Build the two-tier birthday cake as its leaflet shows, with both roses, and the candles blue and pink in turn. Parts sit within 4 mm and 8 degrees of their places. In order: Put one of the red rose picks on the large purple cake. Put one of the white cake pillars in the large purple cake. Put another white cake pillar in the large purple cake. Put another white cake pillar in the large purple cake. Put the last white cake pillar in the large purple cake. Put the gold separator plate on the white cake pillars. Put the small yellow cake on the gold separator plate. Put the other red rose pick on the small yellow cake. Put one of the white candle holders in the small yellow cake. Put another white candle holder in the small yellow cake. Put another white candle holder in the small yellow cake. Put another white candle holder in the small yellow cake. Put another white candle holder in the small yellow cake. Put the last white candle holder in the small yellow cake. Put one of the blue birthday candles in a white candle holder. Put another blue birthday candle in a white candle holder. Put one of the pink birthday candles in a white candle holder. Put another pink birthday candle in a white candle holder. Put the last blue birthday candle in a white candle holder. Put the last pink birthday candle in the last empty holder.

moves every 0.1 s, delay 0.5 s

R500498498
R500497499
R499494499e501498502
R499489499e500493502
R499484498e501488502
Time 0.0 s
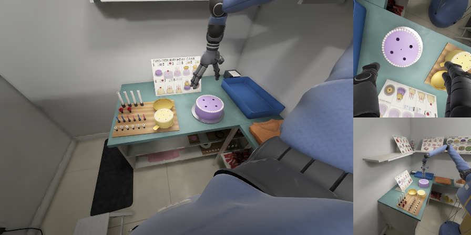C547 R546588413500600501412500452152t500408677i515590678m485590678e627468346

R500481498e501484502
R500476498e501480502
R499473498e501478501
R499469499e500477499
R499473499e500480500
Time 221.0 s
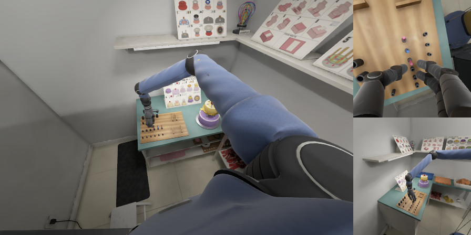C547 R447699421507599488487489401020t500478677i515520678m485521678e528556397

R499506499t500505500i500495500m500495500
Rt500505500i500494500m500495500
R500498498t500505500i500494500m500495500
Rt500505500m500495500
Rt500501500i500498499m500499500
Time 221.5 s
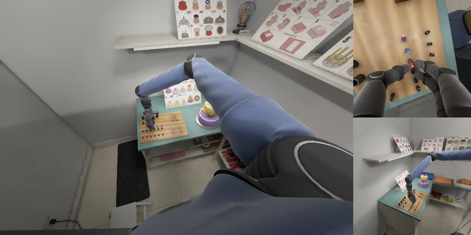C547 R446705421507599488487488402011t500483677i515515678m485516678e526560396

R500497499t500503498i500496498m500499499
R500490499
R500479499t500505498i500494498m500497499
R505464500
R512453501
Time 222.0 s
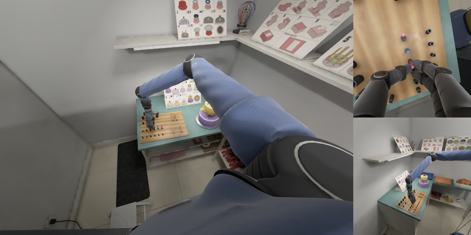C547 R446706421507599488487489401000t500489677i515510679m485509678e525560396

R524448503
R535446505500499499500e536464504
R544449507499498499500e541464502
R549452507499498499500e545468500
R553456508499497499500e548473498
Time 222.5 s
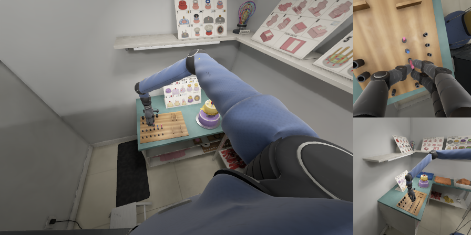C547 R449693421506599488487489401000t500489676i515510679m485507677e531552398

R555459508499497499500e549472495
R555463508499497499500
R557463509499496499500
R558466509499495499500
R560468509499496499500e548482487
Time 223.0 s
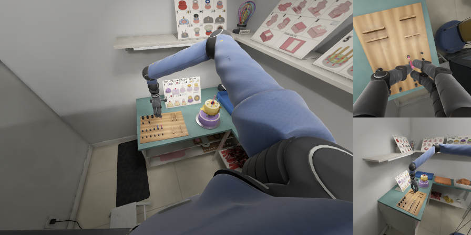C547 R471668425507599489490490401000t500489676i515510679m485506677e556533399

R561470509499496499500e545484486
R561471509500495499500e545486484
R561473509500495499500e542490484
R561475509500496499500e541493483
R564477510499496499500e541496482
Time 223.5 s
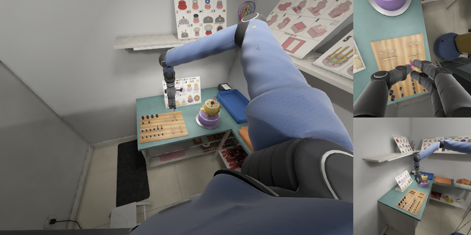C547 R497652430507599489497489401000t500489676i515510679m485506677e577523395

R564480510499496499500e539498481
R565482510500496499500e537499481
R564485509500496499500e535502481
R565489509500497499500e533506482
R565495509500498499500e530509483
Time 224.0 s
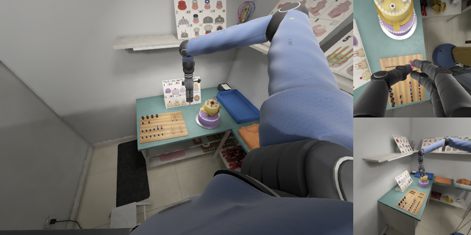C547 R529639435508599490504489401000t500489676i515510679m485506677e602516386

R563506509500498499500e525511486
R557516509
R542526506501499498500
R525531503501499498500
R510527501
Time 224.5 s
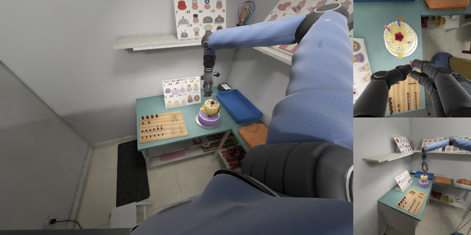C547 R566632442508599489511489401000t500489677i515510679m485506677e627517372

R502519499
R499509498
hold
hold
hold
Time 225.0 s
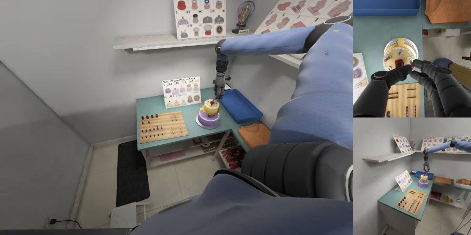C547 R585643445509599489513488402000t500489676i515510679m485506677e634523369

hold
hold
R499498498
R498497498
hold
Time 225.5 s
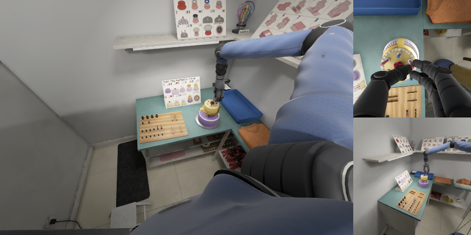C547 R585647445510599490513489401000t500489676i515510679m485506677e634525369

R499498498
hold
hold
R500499498
R500501498
R499502498
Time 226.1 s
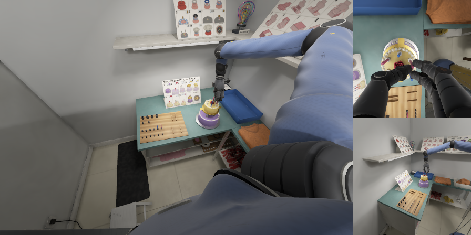C547 R585647445510599490513489401000t500489676i515510679m485506677e634525369

R499501498
R499500498
R500501498
R500501498
R500501499
R499501499
R499503498
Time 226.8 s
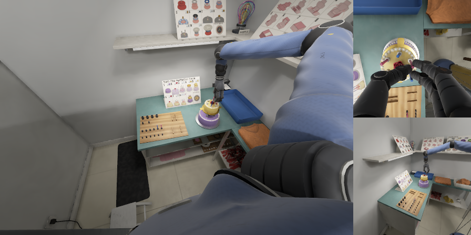C547 R585649445510599490513489401000t500489676i515510679m485506677e634525370

R499503498e496500503
R500503498
R499502498t500503499i500493497
hold
hold
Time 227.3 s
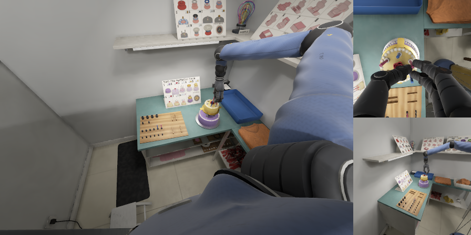C547 R585650445510599490513489401000t500489676i515510679m485506677e633526370

hold
hold
hold
R500498498
hold
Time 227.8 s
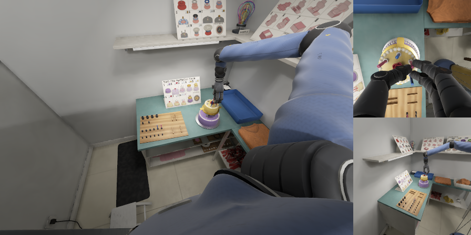C547 R585652445510599490513489401000t500489677i515509679m485506677e633526370

hold
hold
hold
R500497498t500502499i500496499
Rt500501500i500499500
R499497498t500499500i500501500m500501500
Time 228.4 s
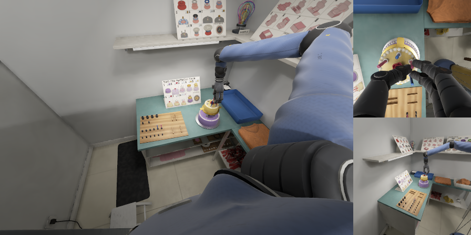C547 R585652445510599490513489401000t500489677i515509679m485506677e633526370

R499497498t500497500i500502500m500503500
R499496499t500496499i500504499m500505500
R500494499t500494499i500507499m500507500
R500487498t500491500i500509500m500511501
R498480498t500493500i500507500
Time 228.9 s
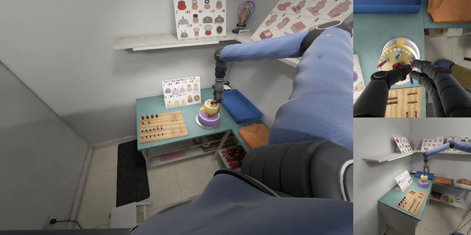C547 R585652445510599490513489401000t500489677i515510679m485506677e633526370

R491477497m500507501
R481479495500500500500t500499500
R464486493e482491511
R449495490e472491518
R439502488e466494522
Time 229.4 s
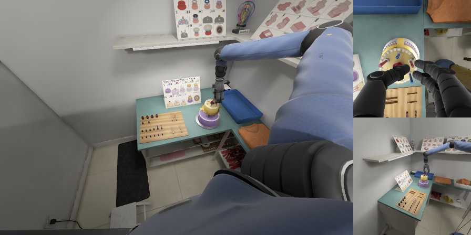C547 R585650445510599490513489401011t500482676i515516678m485513677e634525369

R436506488e464498523
R435510487e462501523
R436511487e459502523
R436512487e457502522
R435513487e455506522
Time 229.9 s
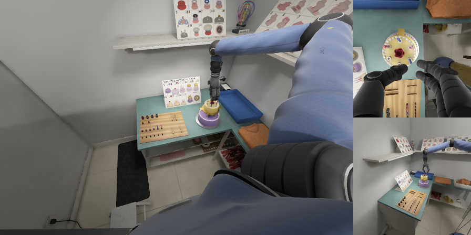C547 R571642443510599491513489401020t500478676i515520678m485520678e628521373

R436515487e456508520
R437516488e454510519
R438517488e451512518
R437520487e449515517
R437521488e448516515
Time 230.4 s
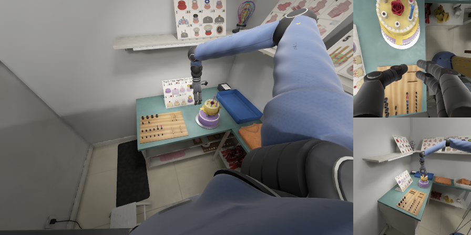C547 R538648437511599490513489401020t500478676i515520678m485520678e608519384

R439523488e448519513
R440524488e448521511
R441527488e447524509
R443530489e446524506
R445534489
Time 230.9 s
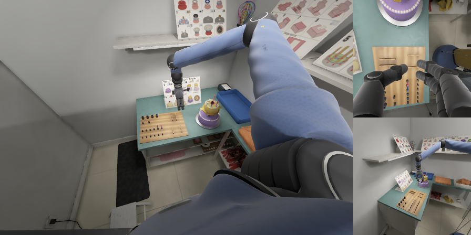C547 R505657431510599490513489401020t500478676i515520678m485520678e582523394

R450538490
R457540491
R470541493
R483537495
R493528498
